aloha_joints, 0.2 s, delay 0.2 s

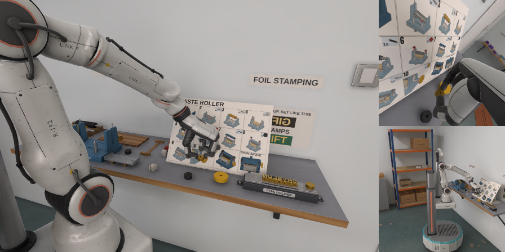R joints -2 -18 136 -54 50 60, 476 -73 76, 0 0 -100, 70 -72 0, 9, tips 24 44 155, 26 84 157, 9 64 89, -15 60 79, -31 60 73. Torso joints 355. Base. Camera -119 -447 452, 76 56 -33, 60 -80 2
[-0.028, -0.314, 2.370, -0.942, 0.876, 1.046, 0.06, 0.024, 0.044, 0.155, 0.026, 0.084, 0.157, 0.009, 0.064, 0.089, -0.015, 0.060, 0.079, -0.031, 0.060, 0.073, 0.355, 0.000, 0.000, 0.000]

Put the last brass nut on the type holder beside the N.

[0.248, -0.305, 2.363, -0.478, 0.531, 0.371, 0.00, 0.025, 0.052, 0.152, 0.027, 0.075, 0.152, 0.009, 0.064, 0.090, -0.015, 0.061, 0.079, -0.031, 0.060, 0.073, 0.355, 0.000, 0.000, 0.000]
